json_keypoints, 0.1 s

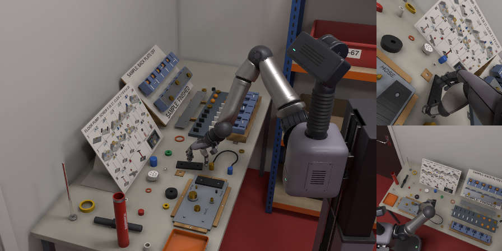R 416 -278 61, 0 0 -100, 92 -39 0, 56, tips 13 5 105, 18 73 105, 3 74 105, -11 74 103. Base. Camera 400 1149 1126, 3 -85 -53, -100 -4 0
{"arm": {"points": [415.9, -278.1, 181.5, 380.6, -262.8, 61.6, 450.5, -292.5, 61.4], "thumb": [12.8, 5.0, 104.7], "index": [17.8, 73.4, 105.3], "middle": [3.2, 73.6, 105.5], "ring": [-10.8, 73.7, 102.5]}, "base": [0.0, 0.0, 0.000]}

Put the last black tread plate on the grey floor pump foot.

{"arm": {"points": [422.0, -285.5, 181.8, 391.1, -263.7, 61.8, 452.4, -308.3, 61.8], "thumb": [12.9, 4.9, 104.7], "index": [17.7, 73.9, 105.2], "middle": [3.3, 73.2, 105.4], "ring": [-10.8, 73.6, 102.3]}, "base": [0.1, 0.1, 0.000]}
